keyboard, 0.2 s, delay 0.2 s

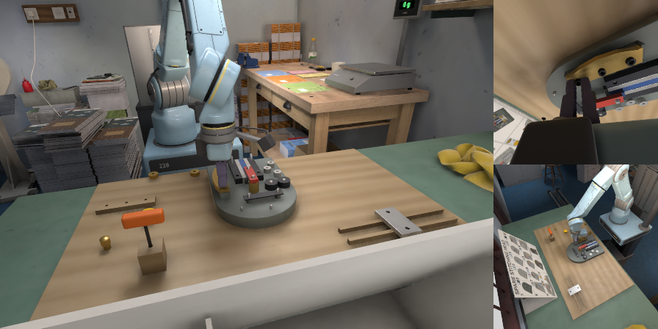R -60 271 486, 0 100 0, 1 0 100, 8. Camera 349, -2 44 90, 100 4 0

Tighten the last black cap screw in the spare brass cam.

> a1 w1 e21 x8
